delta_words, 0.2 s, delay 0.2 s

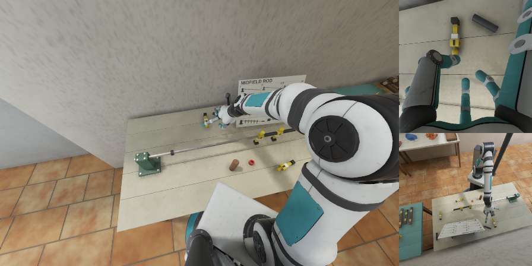R 122 618 501, -27 88 39, 61 47 -64, 42, tips 0 -29 147, 113 -37 129, 17 24 147, -17 24 147, -112 -36 130. Base. Camera 1563, 0 84 55, 100 0 0

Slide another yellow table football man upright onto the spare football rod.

R left 53 down 46 away 25 tipnear 10 ccw 18 tipright 6 close 1t500500500i500500500m499499499r500500500l499500499 B500500500
